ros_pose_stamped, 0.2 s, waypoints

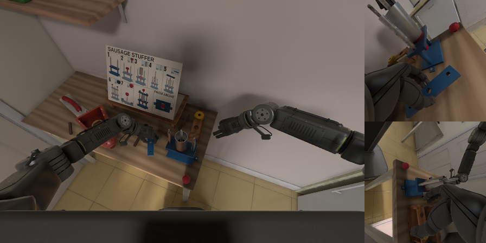R 451 -182 193, 37 2 -93, -31 95 -10, 60, tips 13 3 104, 20 75 106, 5 76 105, -9 34 55, -18 33 50. L 475 162 51, 0 0 -100, -10 100 0, 24, tips 13 -20 104, 20 -57 105, 5 -57 105, -8 -35 48, -18 -35 43. Base. Head 0 57. Camera 124 -1 790, 54 0 -84, 0 -100 0
right_pose: {position: {x: 0.4507, y: -0.1818, z: 0.1933}, orientation: {x: -0.162, y: 0.969, z: -0.019, w: 0.188}}
right_gripper: {position: 0.0600}
right_thumb: {thumb_x: 0.0126, thumb_y: 0.0030, thumb_z: 0.1045}
right_index: {index_x: 0.0200, index_y: 0.0754, index_z: 0.1057}
right_middle: {middle_x: 0.0053, middle_y: 0.0759, middle_z: 0.1053}
right_ring: {ring_x: -0.0086, ring_y: 0.0342, ring_z: 0.0552}
right_little: {little_x: -0.0177, little_y: 0.0332, little_z: 0.0498}
left_pose: {position: {x: 0.4747, y: 0.1625, z: 0.0513}, orientation: {x: -0.048, y: 0.999, z: -0.001, w: 0.001}}
left_gripper: {position: 0.0244}
left_thumb: {thumb_x: 0.0130, thumb_y: -0.0201, thumb_z: 0.1043}
left_index: {index_x: 0.0197, index_y: -0.0572, index_z: 0.1051}
left_middle: {middle_x: 0.0054, middle_y: -0.0570, middle_z: 0.1052}
left_ring: {ring_x: -0.0083, ring_y: -0.0354, ring_z: 0.0477}
left_little: {little_x: -0.0184, little_y: -0.0352, little_z: 0.0426}
base: {forward: 0.0000, left: 0.0000, turn_left: 0.000}
head: {pan: 0.001, tilt: 0.999}

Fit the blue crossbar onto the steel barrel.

right_pose: {position: {x: 0.4505, y: -0.1824, z: 0.1929}, orientation: {x: -0.162, y: 0.970, z: -0.018, w: 0.180}}
right_thumb: {thumb_x: 0.0126, thumb_y: 0.0034, thumb_z: 0.1045}
right_index: {index_x: 0.0200, index_y: 0.0747, index_z: 0.1057}
right_middle: {middle_x: 0.0052, middle_y: 0.0767, middle_z: 0.1053}
right_ring: {ring_x: -0.0087, ring_y: 0.0342, ring_z: 0.0545}
right_little: {little_x: -0.0179, little_y: 0.0332, little_z: 0.0496}
left_pose: {position: {x: 0.4859, y: 0.1671, z: 0.1367}, orientation: {x: -0.197, y: 0.980, z: -0.002, w: -0.004}}
left_gripper: {position: 0.0106}
left_thumb: {thumb_x: 0.0147, thumb_y: -0.0407, thumb_z: 0.0977}
left_index: {index_x: 0.0186, index_y: -0.0470, index_z: 0.1022}
left_middle: {middle_x: 0.0045, middle_y: -0.0470, middle_z: 0.1016}
left_ring: {ring_x: -0.0084, ring_y: -0.0348, ring_z: 0.0483}
left_little: {little_x: -0.0179, little_y: -0.0343, little_z: 0.0431}
base: {forward: 0.0001, left: 0.0000, turn_left: 0.000}
head: {pan: 0.004, tilt: 0.999}
